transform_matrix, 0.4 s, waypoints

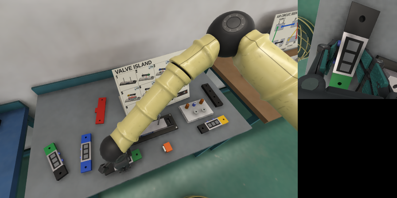R 685 -66 858, 1 0 -100, 84 -54 0, 51. Base. Camera 527 -21 1544, 30 -49 -82, -85 -53 2
matrix: 0.541 0.841 0.007 0.685 0.841 -0.541 0.002 -0.066 0.005 0.005 -1.000 0.858; gripper: 0.051
base: 0.000 0.000 0.000

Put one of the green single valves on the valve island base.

matrix: 0.555 0.832 0.010 0.678 0.832 -0.555 0.004 -0.097 0.009 0.006 -1.000 0.990; gripper: 0.041
